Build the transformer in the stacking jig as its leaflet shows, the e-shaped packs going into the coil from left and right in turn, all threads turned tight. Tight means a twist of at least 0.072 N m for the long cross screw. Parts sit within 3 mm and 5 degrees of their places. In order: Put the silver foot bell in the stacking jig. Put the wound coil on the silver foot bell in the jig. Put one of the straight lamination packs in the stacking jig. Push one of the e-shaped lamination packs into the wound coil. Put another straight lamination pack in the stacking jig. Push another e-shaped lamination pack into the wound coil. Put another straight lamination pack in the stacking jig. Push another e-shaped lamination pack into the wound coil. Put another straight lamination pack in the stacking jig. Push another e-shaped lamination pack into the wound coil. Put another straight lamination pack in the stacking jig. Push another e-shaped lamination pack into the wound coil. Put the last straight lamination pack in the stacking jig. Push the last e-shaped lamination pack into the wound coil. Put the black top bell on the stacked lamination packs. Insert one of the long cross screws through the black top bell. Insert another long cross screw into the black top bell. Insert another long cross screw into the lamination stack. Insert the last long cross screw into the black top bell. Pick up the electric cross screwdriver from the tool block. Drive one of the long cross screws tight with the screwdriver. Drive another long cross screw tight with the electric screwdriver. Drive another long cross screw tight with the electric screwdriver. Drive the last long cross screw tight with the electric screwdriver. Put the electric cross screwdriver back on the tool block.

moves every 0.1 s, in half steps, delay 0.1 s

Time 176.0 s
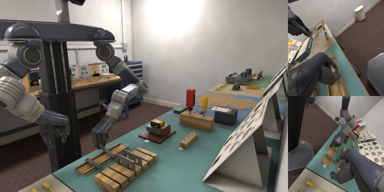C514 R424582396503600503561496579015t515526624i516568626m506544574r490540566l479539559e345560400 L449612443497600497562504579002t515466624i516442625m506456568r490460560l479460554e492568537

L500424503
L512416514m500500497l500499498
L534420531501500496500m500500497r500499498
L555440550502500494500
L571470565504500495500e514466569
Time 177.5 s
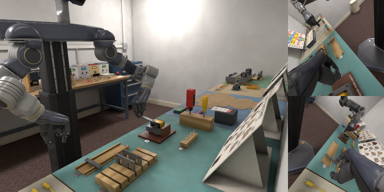C514 R424582396503600503561496579015t515526624i516568626m506544574r490540566l479539559e345560400 L496591485510599504561491579003t515466624i516442625m507455562r490457555l478458551e489548574

L516500518501500498500
L508500509
hold
L499498502
hold
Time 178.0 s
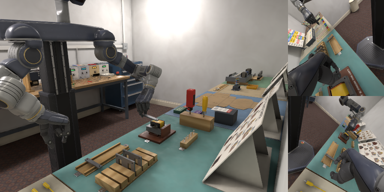C514 R424582396503600503561496579015t515526624i516568626m506544574r490540566l479539559e345560400 L498591487511599504561490579003t515466624i516442625m507455562r490457555l478458551e489546576

hold
hold
hold
L498498499
hold
hold
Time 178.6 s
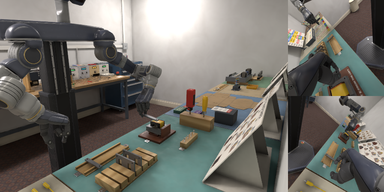C514 R424582396503600503561496579015t515526624i516568626m506544574r490540566l479539559e345560400 L498591487511599505561490579003t515466624i516442625m507455562r490457555l478458551e489546576

hold
L502520501500500497500
L504538501500496497500
L509542505498490499500
L514538508500486500500
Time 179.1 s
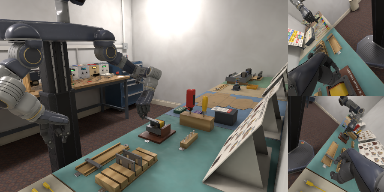C514 R424582396503600503561496579015t515526624i516568626m506544574r490540566l479539559e345560400 L499597487512599505559489580003t515466624i516442625m507455562r490457555l478458551e486549576

L512534507500488500500
L509528505498492499500
L508524503
L506520502501500498500
L504512498501504498500
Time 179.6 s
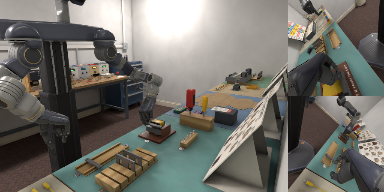C514 R424582396503600503561496579015t515526624i516568626m506544574r490540566l479539559e345560400 L502605488511599505553490584003t514466624i516442625m507455562r490457555l478458551e483552576

L505504496500506500500
L504500498
hold
hold
Lt502483494i503517494
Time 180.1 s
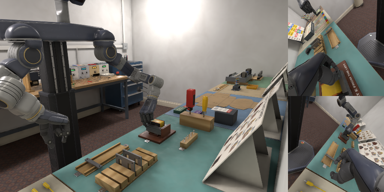C514 R424582396503600503561496579015t515526624i516568626m506544574r490540566l479539559e345560400 L503606488511599505556489582003t515466624i516442625m507455562r490457555l478458551e485552575

Lt499500500i500501500
Lt500501500i500499500
Lt500503500i500498500
Lt499503499i499497499
Lt499507500i499493499m500500502r500501502l500501501
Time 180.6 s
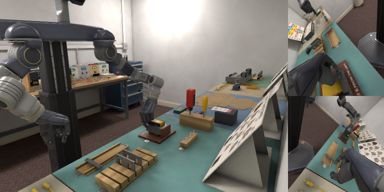C514 R424582396503600503561496579015t515526624i516568626m506544574r490540566l479539559e345560400 L503606487511599505555489583007t516469624i516439626m507455562r490457555l478458551e485552574

Lt499508500m500503504r501504504l501503503
Lt500504500i500496500m500500505r500501505l501502506
Lm500502506r500501503l501501503
Lt500499500m500500507r500499505l500500502
L493488502500502500500l500500502
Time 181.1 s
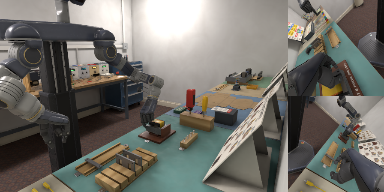C514 R424582396503600503561496579015t515526624i516568626m506544574r490540566l479539559e345560400 L503606487512599505555489583015t515475624i515432625m507457569r490459561l479460555e485552575

L488466506m499499503
L478444498500506500500m499499502r500500502l500500502e516478505
L466430479500512500500l500500502e536474490
L464438465500510500500m500500501r500501501e544480476
L467462461r500501501l501500501
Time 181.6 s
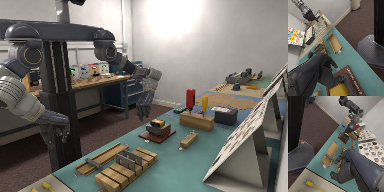C514 R424582396503600503561496579015t515526624i516568626m506544574r490540566l479539559e345560400 L498594485512599504560489579015t515475624i515432625m506456574r490459565l478460559e488548575

L478482470500502500500
L490494487
L496498499
hold
hold
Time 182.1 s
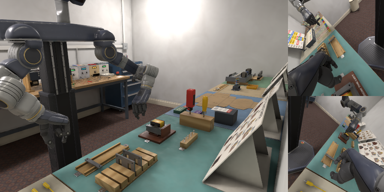C514 R424582396503600503561496579015t515526624i516568626m506544574r490540566l479539559e345560400 L494590479512599505561489578015t515475624i515432625m506457574r490460566l479460559e494547570

Lt500486500i504490501m500502503r500505499l501503500
Lt502478496i504489501m500498508
Lt503477494i505490500m499497508r500505499l501503500
Lt503481493i503490499m499497508r500503501l501502502
Lt502489496i502492499m499496508l501502502
